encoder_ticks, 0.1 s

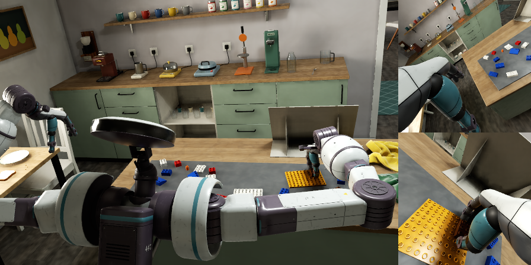R joints 109 75 -78 95 -99 53 -171, 779 -502 42, 1 -1 -100, 98 22 1, 42, tips 21 26 153, 33 89 155, 8 89 155. L joints 118 106 -32 131 110 -96 31, 361 459 395, 0 0 -100, -100 0 0, 119, tips 21 14 152, 30 -130 154, 6 -130 154. Torso joints 372. Base. Camera -707 -503 962, 85 31 -42, 28 -95 -13
3287,2899,1159,3131,916,2646,104,42,21,26,153,33,89,155,8,89,155,3390,3259,1679,3535,3300,951,2399,119,21,14,152,30,-130,154,6,-130,154,372,0,0,2048

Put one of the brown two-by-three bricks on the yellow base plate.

3286,2899,1158,3131,916,2645,104,43,21,26,152,33,90,154,8,90,155,3390,3259,1679,3535,3300,951,2399,119,21,13,152,30,-130,154,6,-130,154,372,0,0,2048
